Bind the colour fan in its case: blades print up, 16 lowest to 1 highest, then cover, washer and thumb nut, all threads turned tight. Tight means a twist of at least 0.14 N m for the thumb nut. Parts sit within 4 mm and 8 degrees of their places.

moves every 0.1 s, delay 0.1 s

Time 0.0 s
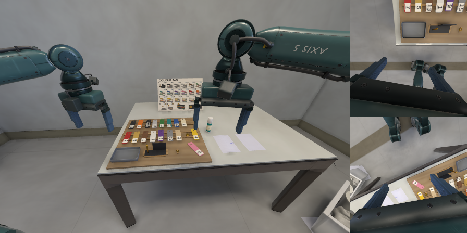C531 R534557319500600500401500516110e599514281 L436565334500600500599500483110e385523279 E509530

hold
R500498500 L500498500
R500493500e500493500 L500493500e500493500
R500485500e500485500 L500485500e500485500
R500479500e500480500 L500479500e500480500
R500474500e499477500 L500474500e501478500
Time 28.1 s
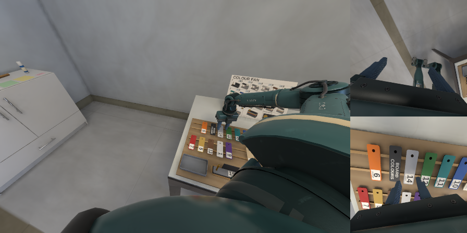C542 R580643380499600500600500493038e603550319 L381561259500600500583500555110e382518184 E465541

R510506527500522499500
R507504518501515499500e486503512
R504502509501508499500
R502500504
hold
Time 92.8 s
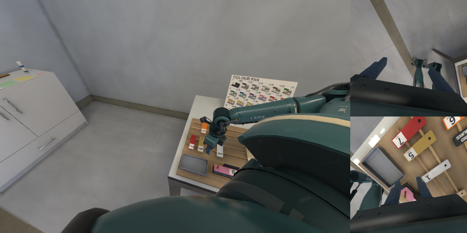C542 R547635335500600500577500564040e610548311 L381560259500600500583500555110e382518184 E465541

R486508531500528500500
R487510530500528500500
R487510531501529500500
R487511531501529500500
R487512530500528500500e477505519
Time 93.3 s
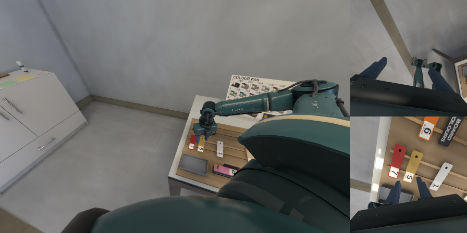C542 R540639352500600500599500514040e599552322 L381560259500600500583500555110e382518184 E465541

R487511529500527500500e476505518
R488509526501524500500e480504514
R492508519501518499500
R495505512501511500500
R497503505500505500500
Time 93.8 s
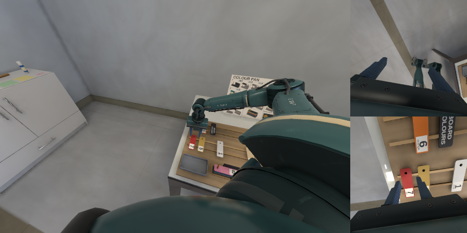C542 R534645366500600500596500472040e590554329 L381560259500600500583500555110e382518184 E465541

hold
R500500501
hold
hold
hold
R501506501
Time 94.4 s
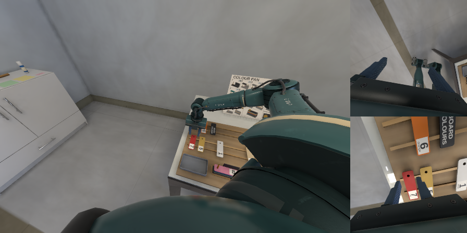C542 R533645367500600500595500469040e589554330 L381560259500600500583500555110e382518184 E465541

R501512503
R501516503
R501517503
R500512502
R500506500
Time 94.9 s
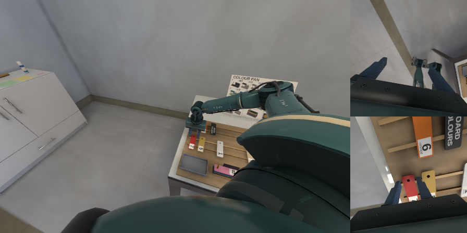C542 R534652368500600500595500469040e586557331 L381560259500600500583500555110e382518184 E465541

hold
hold
R500500501500500500490
hold
R500500500
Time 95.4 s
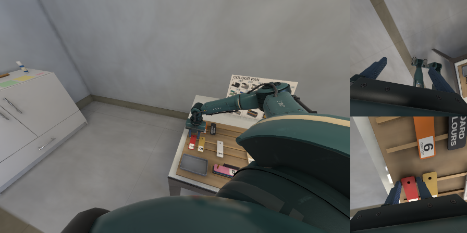C542 R534653368500600500595500469033e586557331 L381560259500600500583500555110e382518184 E465541

hold
hold
R500500500500500500496
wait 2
R500494500
R501486499500499500500
R503476494500494500500
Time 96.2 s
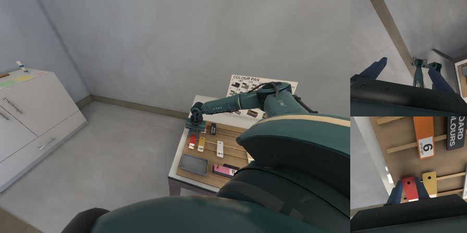C542 R534650368500600500595500470033e587556330 L381560259500600500583500555110e382518184 E465541

R506470487500488500500
R509471479500480500500
R513477472499474500500
R516485467499472500500
R517491465499472500500
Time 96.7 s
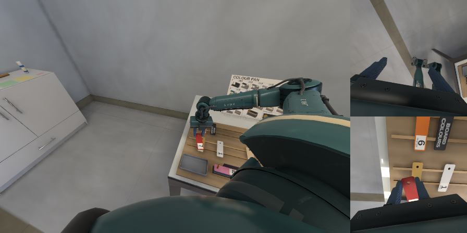C542 R540637356500600500600500508033e600550322 L381560259500600500583500555110e382518184 E465541

R517495464499471500500
R517497464499471500500
R517499464500472500500
R517500464500473500500
R517500463499472500500
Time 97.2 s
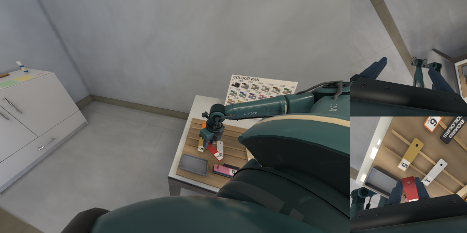C542 R549635336500600501581500558033e612547309 L381560259500600500583500555110e382518184 E465541

R518500463499471500500
R517501464499472500500
R516501466500473500500e515493474
R513500472500476500500e512494476
R510500479500482500500
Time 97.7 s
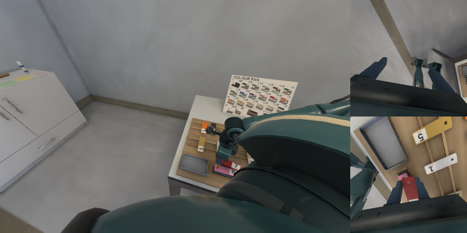C542 R558636318500600501542499591033e620543295 L381560259500600500583500555110e382518185 E465541

R507501487499489500500
R503500494499495500500
R501500498
hold
R500500500500500500500
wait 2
R496501502
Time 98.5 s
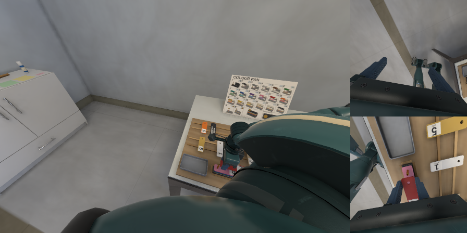C542 R560636314500600500532500595033e621542292 L381560259500600500583500555110e382518184 E465541

R492503503
R491504503
R493505502
R496505502
R498505501
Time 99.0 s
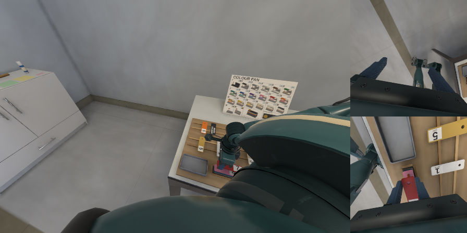C542 R556638315500600500532500595033e618544298 L381560259500600500583500555110e382518184 E465541

R500506500
R500507500
R500509500
R500511500
R500512499
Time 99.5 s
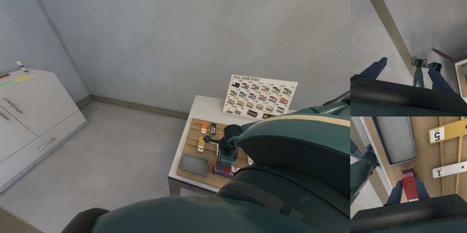C542 R556642315500600500532500595033e617545301 L381560259500600500583500555110e382518184 E465541

R500512500
R500510500
R500508500500499500500
R501505500
R500501500500499500500
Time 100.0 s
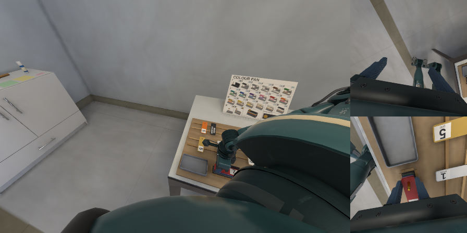C542 R556647315500600500531500595033e615546304 L381560259500600500583500555110e382518184 E465541

hold
R500500500
R500500500500500500510
R500500500500500500507
hold
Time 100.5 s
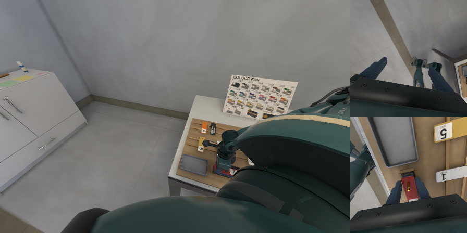C542 R556647315500600500531500595040e615546304 L381560259500600500583500555110e382518184 E465541

hold
R500499500
R500492500
R500484500
R500477500
R499473503500501500500
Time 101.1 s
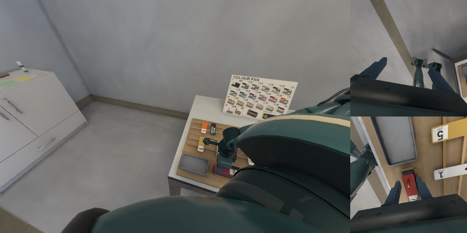C542 R556641315500600500531500595040e617544300 L381560259500600500583500555110e382518184 E465541

R500477519500506500500
R501485538500513500500
R501494549500520500500
R500501551500525500500
R500505552500528500500
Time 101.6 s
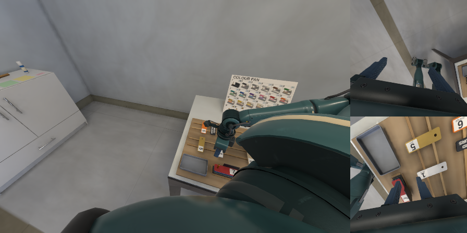C542 R556634334500600500556500583040e616545303 L381560259500600500583500555110e382518184 E465541

R501506553500529499500
R501508553501529499500
R501509552501529500500
R501510551501529500500
R501510551501528500500e475506527
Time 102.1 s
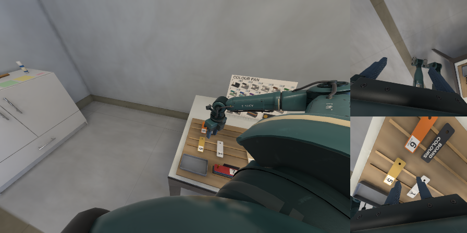C542 R556638363500600499591501540040e606550316 L381560259500600500583500555110e382518184 E465541

R501510551501528499500
R501509553501528499500
R501510547500528500500
R501508543501528500500
R501507534501524499500
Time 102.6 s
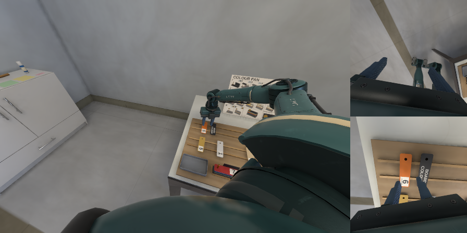C542 R557643389499600499599501488040e589554330 L381560259500600500583500555110e382518184 E465541

R501505524501518499500
R501503513501511499500
R501501507501506500500
hold
hold
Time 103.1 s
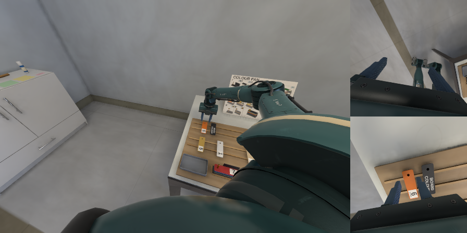C542 R557645397500600500595500469040e582557333 L381560259500600500583500555110e382518184 E465541

R500501500
hold
hold
hold
R501506502
R502513503
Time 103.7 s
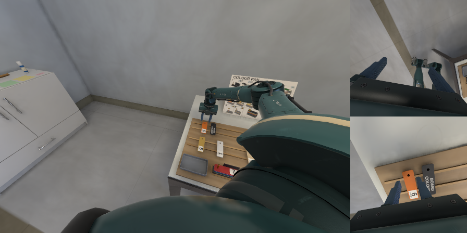C542 R557646397500600500595500469040e581558333 L381560259500600500583500555110e382518185 E465541

R501518503
R500518503
R501512502
R500506500
hold
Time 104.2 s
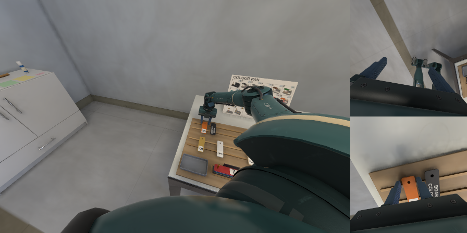C542 R558653398500600500595500469040e577563334 L381560259500600500583500555110e382518184 E465541

hold
hold
R500500500500500500490
hold
hold
hold
